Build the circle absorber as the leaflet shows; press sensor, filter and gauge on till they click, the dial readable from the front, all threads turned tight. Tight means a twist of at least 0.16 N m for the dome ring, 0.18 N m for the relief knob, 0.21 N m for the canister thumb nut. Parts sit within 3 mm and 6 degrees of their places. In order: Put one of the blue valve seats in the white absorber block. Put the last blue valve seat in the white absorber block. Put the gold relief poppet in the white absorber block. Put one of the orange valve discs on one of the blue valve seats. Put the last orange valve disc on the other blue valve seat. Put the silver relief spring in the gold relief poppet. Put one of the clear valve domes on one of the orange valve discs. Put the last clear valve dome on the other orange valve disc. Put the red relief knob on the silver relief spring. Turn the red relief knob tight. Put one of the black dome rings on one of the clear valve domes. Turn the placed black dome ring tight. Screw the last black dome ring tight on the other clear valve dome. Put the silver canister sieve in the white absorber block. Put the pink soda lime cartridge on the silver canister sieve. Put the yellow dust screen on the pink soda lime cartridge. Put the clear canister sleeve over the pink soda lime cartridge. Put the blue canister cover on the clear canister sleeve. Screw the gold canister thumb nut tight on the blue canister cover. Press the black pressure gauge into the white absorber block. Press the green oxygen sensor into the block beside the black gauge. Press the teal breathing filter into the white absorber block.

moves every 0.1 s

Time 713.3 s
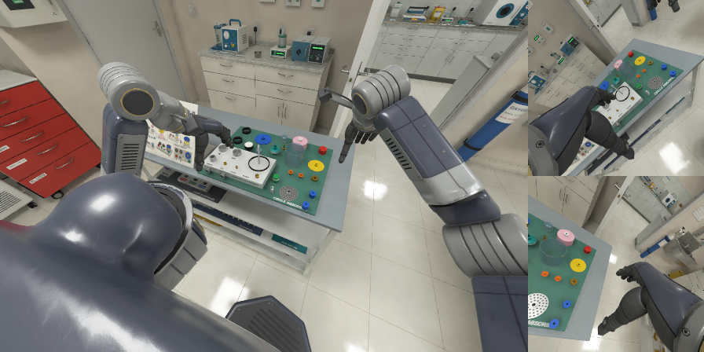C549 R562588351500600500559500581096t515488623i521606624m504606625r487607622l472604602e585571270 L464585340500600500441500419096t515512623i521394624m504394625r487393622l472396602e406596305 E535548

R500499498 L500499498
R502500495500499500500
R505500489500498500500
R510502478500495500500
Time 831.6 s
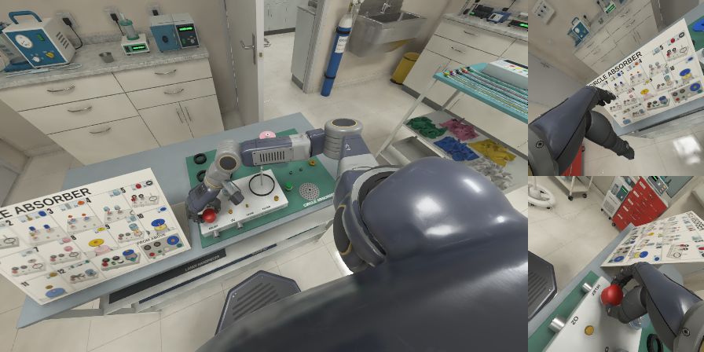C555 R452638307500600500412501452035t514523624i524573625m507572625r490541558l479541553e550582336 L381582245500600500550500413096t515512623i521394624m504394625r487393622l472396602e388594178 E470554

R502500499500539500500
R502500498500540500500
R501501498500544501500t503515497i499491498r499501499l500501499
R501500499500548501500
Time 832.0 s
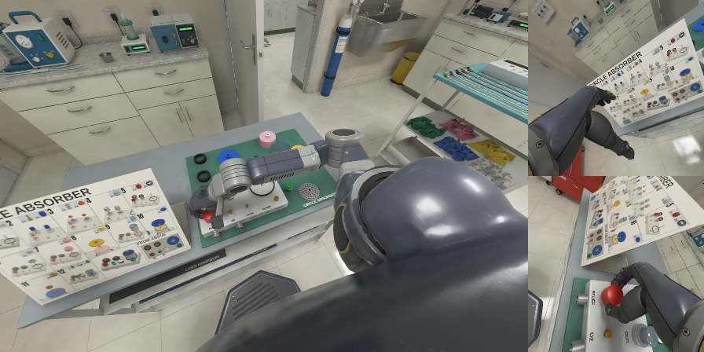C555 R453638307501600500402501518034t515523624i524573625m507572625r490542557l478542551e551591333 L381583245500600500550500413096t515512623i521394624m504394625r487393622l472396602e389594178 E470554

R501500499500551500500
R500500499500554500500e452533485
R500500499501555500500
R501499499501553500500t502513497i499492498m499494498r500501500e444522479
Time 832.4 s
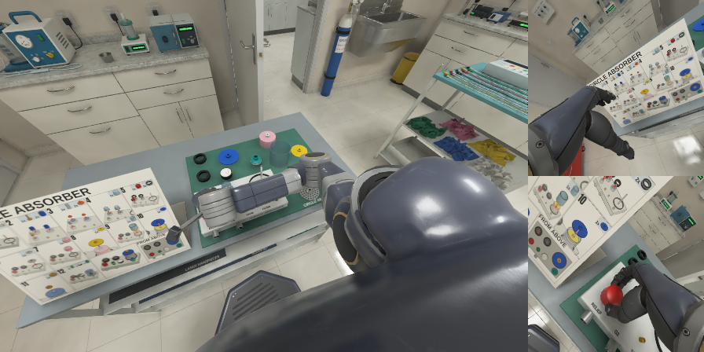C555 R452638307500600499443501582035t515522624i524572625m507571625r490542556l478542551e533605326 L381582245500600500550500413096t515512623i521394624m504394625r487393622l472396602e388594178 E470554

R501499499501537500500t501506499i500497500m500498500
R501499499501514500500t500499500i500501500m500501500r500499500
R501498500500485501500t500499500i500502500m501502500r500499500
R501499500500461501500t501497500i500503500m500503500e541484518
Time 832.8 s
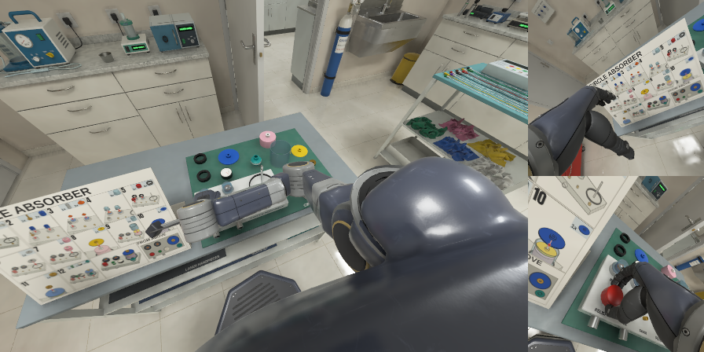C555 R453637307500600500462500593038t515520624i524574625m506573625r490542556l478542551e527608323 L381582245501600500550500413096t515512623i521394624m504394625r487393622l472396602e389594178 E470554

R502499500500449500500t500498500i500503500m500503500
R502499500500446500500i500501500m500501500e553472518
R501499499499447501500t500498500r500500501l500499501
R501500499499449500500m500501500r500498503
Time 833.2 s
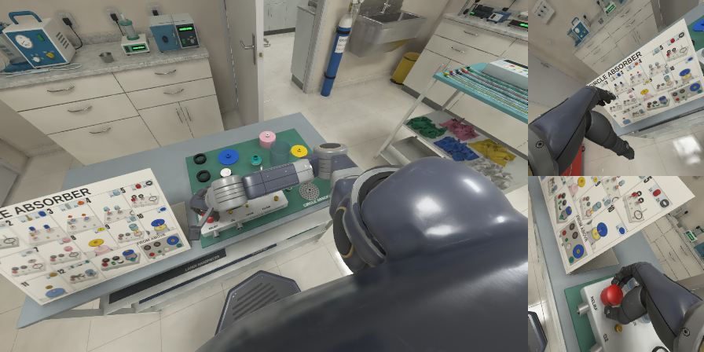C555 R452638307501600500412501548042t516519624i524576625m507576625r490542556l478542551e547596331 L381582245500600500550500413096t515512623i521394624m504394625r487393622l472396602e388594178 E470554

R501499499500453501500t500499500m500501500r500499506l500499504e520460515
R501498500499458501500r500499505l501499503
R501499501499461501500r500500504
R500499501499461501500l501498503
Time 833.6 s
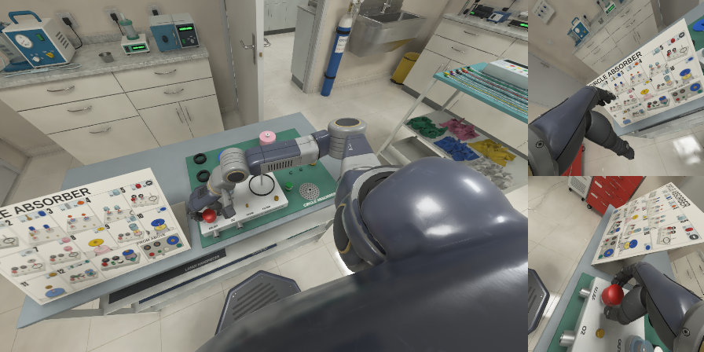C555 R453638307501600500403501475044t516517624i524576625m507576625r490540562l478540555e552581336 L381582245500600500550500413096t515512623i521394624m504394625r487393622l472396602e388594178 E470554

R500498500500461501500r500500502l500499504
R500498499500459501500r500500502l500499502
R500499499499453501500r500500502l500500502
R501500499500448500500e457501502
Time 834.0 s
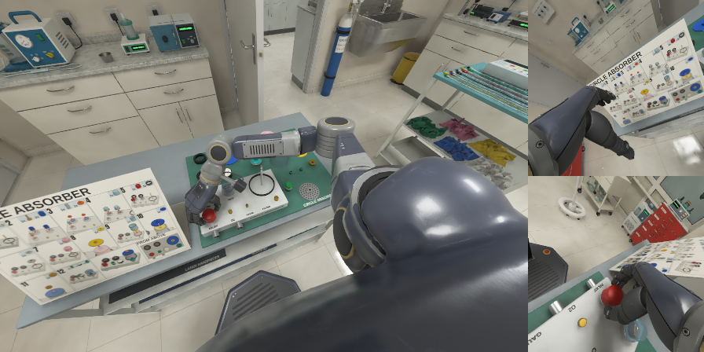C555 R453637307500600500430500429044t516517624i524576625m507576625r490540565l478539558e543583337 L381582245500600500550500413096t515512623i521394624m504394625r487393622l472396602e388594178 E470554

R501500499500446500500r500500501
R500499499500446500500e446490498
R501499499500446500500l501500501
R501499499500451500500t499505500i500495500m500495500e452489491
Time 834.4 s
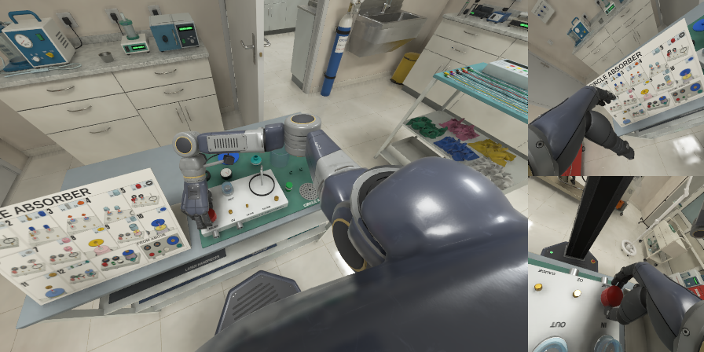C555 R453637307500600500503500400044t516517624i524576625m507576625r490540566l478539559e520579336 L381582245500600500550500413096t515512623i521394624m504394625r487393622l472396602e389594178 E470554

R501500500500471500500
R502502500501495500500t500501500i500499500m500498500
R502502500501523501500t500505499i500499499m500500499l500500499e522505505
R502501500500545501500t501512498i499496499m500497499r500500497l500500498
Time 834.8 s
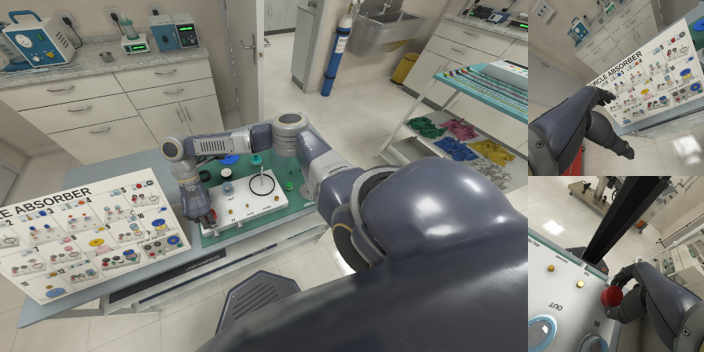C555 R453638307500600500532500405039t515519625i524573625m507573625r490540566l479539560e518579336 L381582245501600500550500413096t515512623i521394624m504394625r487393622l472396602e389594178 E470554

R502500500500553500500t502517496i499493499m499494498l500500497e552513506
R502499499500555500500r500500497l501500497e553507504
R502499499500555500500t503516496i499491498m500492498r500500497
R502499499499553501500t503516497i499490498r500500497l501501498e546500498
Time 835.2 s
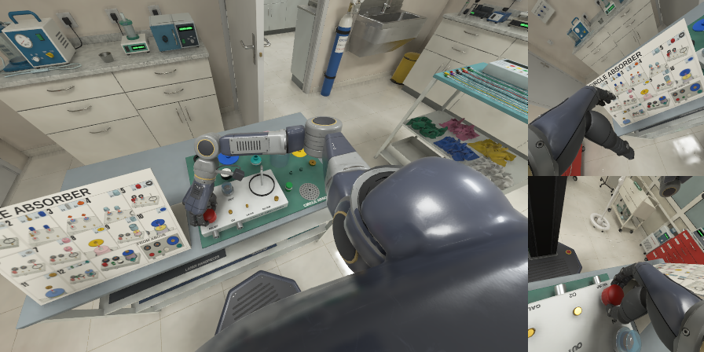C555 R453638307501600501455501410035t514523624i524572625m506572625r490540563l479539556e539582337 L381582245500600500550500413096t515512623i521394624m504394625r487393622l472396602e389594178 E470554

R501499499500548501500r500500497l500500498
R502499499500543500500r500500497l500500498
R502499499500541500500e518500497
R502499499500539501500r500501498l500501498
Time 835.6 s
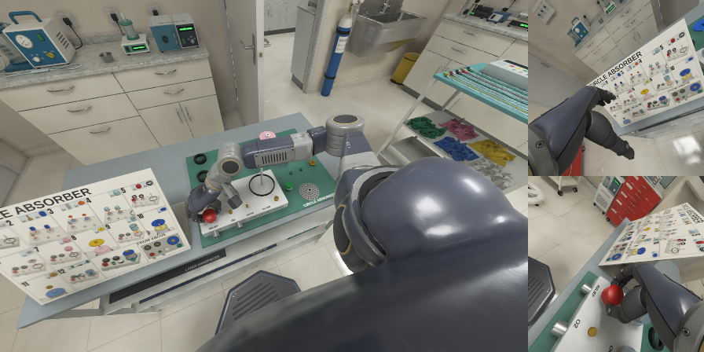C555 R453638307501600500408501460035t514523624i524572625m507572625r490540559l479539554e551581336 L381582245500600500550500413096t515512623i521394624m504394625r487393622l472396602e389594178 E470554

R502499499500538501500
R501500498500540500500
R501499499500544500500r500501499l500501499
R501499499500548501500
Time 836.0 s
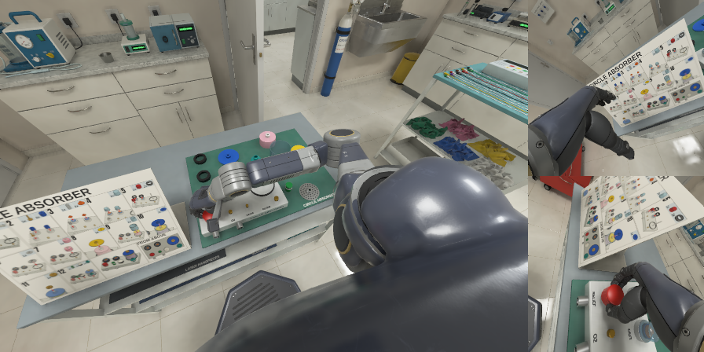C555 R453638307501600499403501526035t514523624i524572625m507572625r490541557l479541552e550591333 L381583245500600500550500413096t515512623i521394624m504394625r487393622l472396602e389594178 E470554

R501499499501551501500e461536486
R501499500501554500500r499501499l500501499
R500499500500555500500e443526481
R501499499501548500500
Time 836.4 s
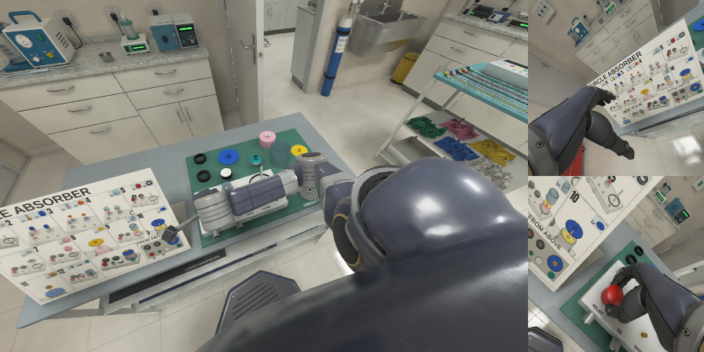C555 R452638307500600499450501587035t515522624i524572625m507572625r490542556l478542551e530605326 L381582245500600500550500413096t515512623i521394624m504394625r487393622l472396602e388594178 E470554

R502499499501528500500
hold
Rt502514497i499492498m499493498r500501499
Rt502510498i499494499m499496499
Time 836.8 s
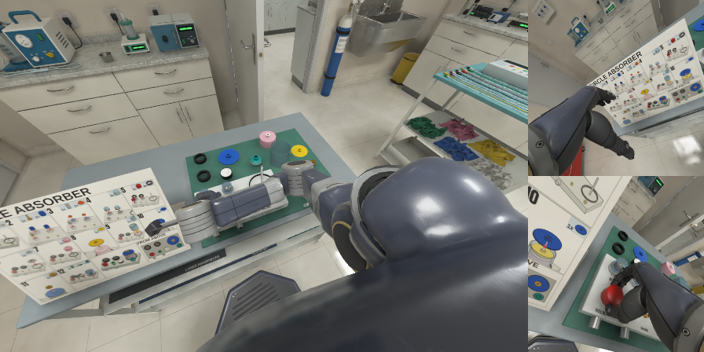C555 R453638307500600500473500596035t515522624i524572625m506572625r490542556l478542551e523608322 L381582245500600500550500413096t515512623i521394624m504394625r487393622l472396602e389594178 E470554

R501498500t501506499i499496499m500497499
Rt500502500i500499500m501499500r500499500
R501498500500494500500t499499500i500501500m501501500
R501498500500473500500t500498500i500502500m500502500e526488514
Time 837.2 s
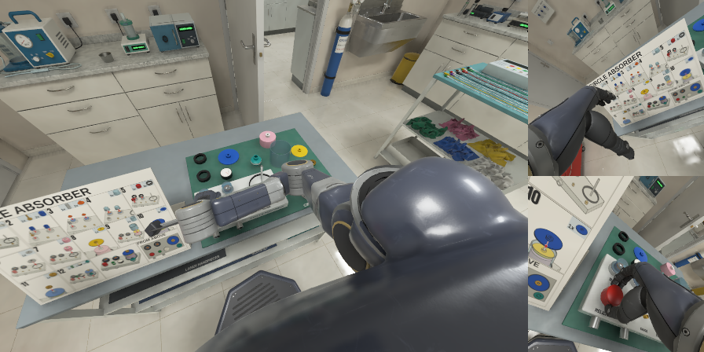C555 R453638307500600500470501595037t515521625i524573625m507573625r490542556l478542551e524607323 L381582245500600500550500413096t515512623i521394624m504394625r487393622l472396602e389594178 E470554

R501498500500454501500t500497500i500503500m500504500
R502499499500447500500i500502500e555474520
R502500499500446500500m500501500
R502500499500448500500t500499500r500499502l500499501e542464515
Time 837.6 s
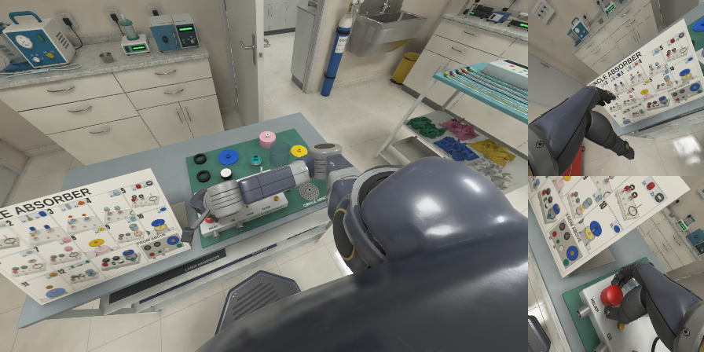C555 R452638307501600500413501550043t515518625i524576625m507576625r490542556l478542551e544597331 L381582245500600500550500413096t515512623i521394624m504394625r487393622l472396602e388594178 E470554

R501500499499451501500r500499506l501498505
R501499500499456501500r500499505l500498504
R501499500499460501500
R501499500499462501500r500500502l500500502e496472509
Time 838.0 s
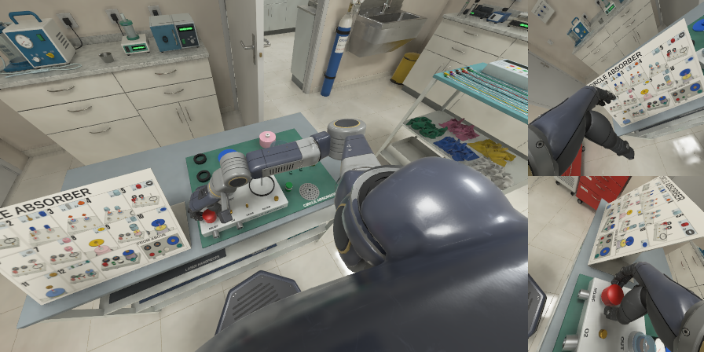C555 R453638307501600501401501484043t515517625i524576625m507576625r490541561l478540555e552581336 L381583245500600500550500413096t515512623i521394624m504394625r487393622l472396602e389594178 E470554

R500499500499463501500r500500502
R500499500500463501500r500500502
R500499499499461501500r500500502l501500501e478504502
R501499499499454500500l501500501
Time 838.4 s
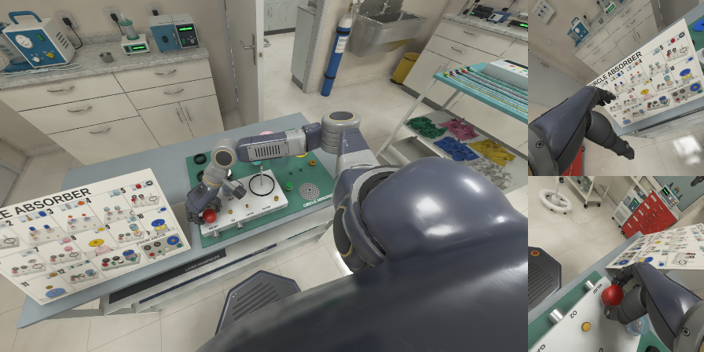C555 R453638307500600500425500433043t515517625i524576625m507576625r490540563l478540557e546578338 L381582245500600500550500413096t515512623i521394624m504394625r487393622l472396602e388594178 E470554

R501499499500448500500r500500502l500500502e456503501
R500499498500446501500
R500499499500446501500m500501500e445494496
R501500500500446500500r500500501l501499501
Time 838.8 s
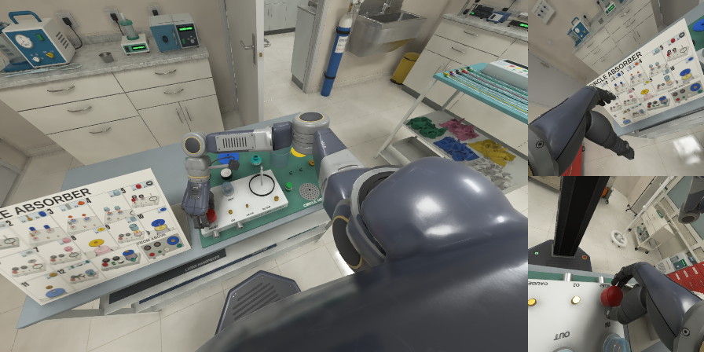C555 R452638307500600500485500401043t515517625i524576625m507576625r490540565l478540558e525578337 L381583245500600500550500413096t515512623i521394624m504394625r487393622l472396602e389594178 E470554

R502500500501453500500t500506500i500495500m500495500l501499501e453489491
R502500500501473500500m500495500
R502501500500498500500t500501500i500499500m500498500
R502501500500526500500t500505499i500499500r500500499
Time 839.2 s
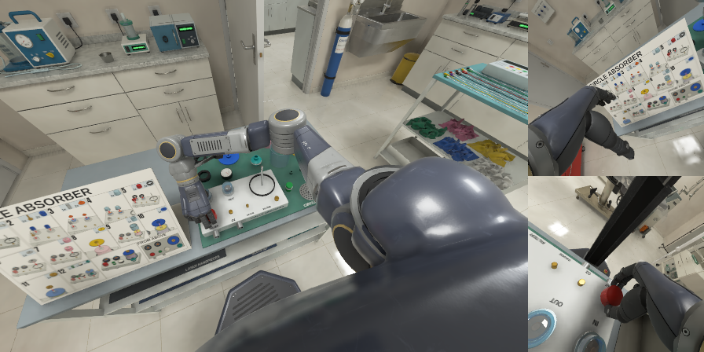C555 R453638307500600499535500407038t515520625i524573625m507573625r490540566l479539559e514576336 L381583245501600500550500413096t515512623i521394624m504394625r487393622l472396602e389594178 E470554

R502501500500538500500t500512498i499496499m500497499r500500497l500500498e536507508
R502500500500526500500t502518496i499493499m499494498l501500497
Rr500500497
Rt502514497i499493499m500492498r500500497l501501497
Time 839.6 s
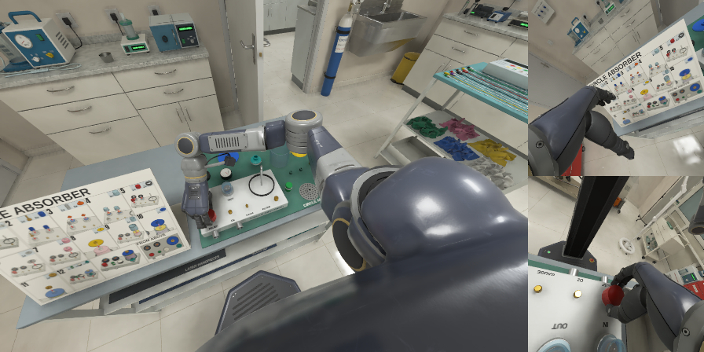C555 R452638307500600500500500400035t514522624i524572625m506573625r490540563l479539557e524578337 L381582245500600500550500413096t515512623i521394624m504394625r487393622l472396602e388594178 E470554

Rt502512498r500500497
R501499498500502500500t502518496i499491498m500490498r500500497l500500498
R501499499500508500500t503527492i499487497m499487496r500500497l500500498
R501499499500515501500t503526492i499489497m499489496l500500498
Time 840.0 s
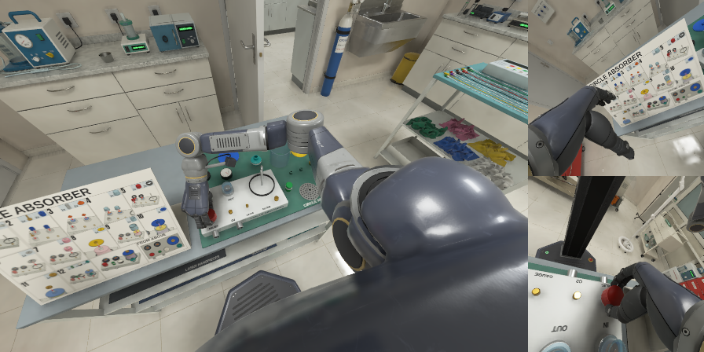C555 R453638307500600500494500400034t515522624i524570625m506571625r490540559l479540554e525578338 L381582245500600500550500413096t515512623i521394624m504394625r487393622l472396602e389594178 E470554

R501499499500522501500t502525493r500501498l500501498
R501499499500527500500e526501502
R501499499500528500500r500501498l500501499
R501499500500528500500r499501499l500501499
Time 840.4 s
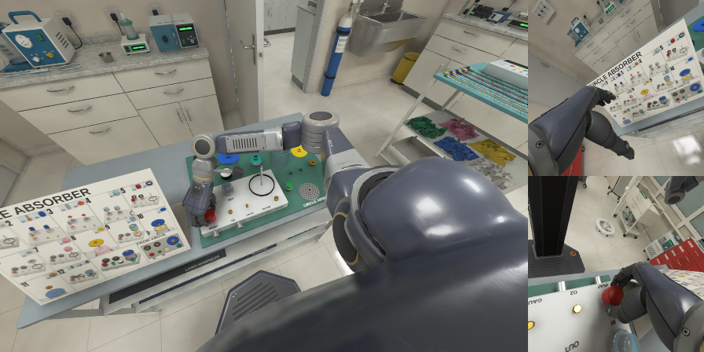C555 R453638307500600500458500409034t514522624i524570625m506572625r490541557l479541552e536579338 L381582245500600500550500413096t515512623i521394624m504394625r487393622l472396602e388594178 E470554

R501499500500529500500e525498500
R501499500500529500500
R501499500500528501500m500488496r500502499e520491500
R501499500500526501500t505529491i498487497m500486495
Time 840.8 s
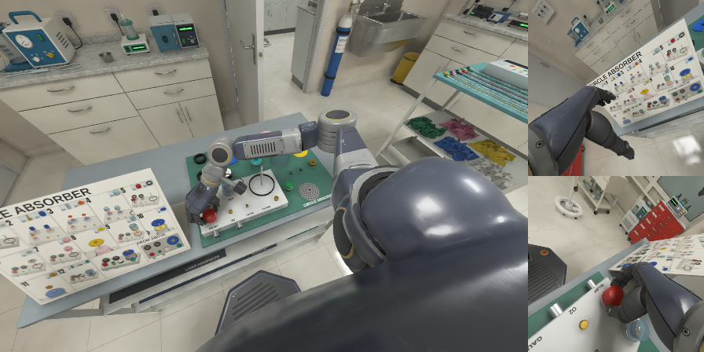C555 R453638307500600500424500435034t513522624i524570625m506572625r490542556l478541551e546577338 L381582245500600500550500413096t515512623i521394624m504394625r487393622l472396602e388594178 E470554

R500499500500519500500t506532489i498486496m499484494
R500499500500513500500t507534488i498485496m499483494
R501499500500510500500
R501499501500510500500
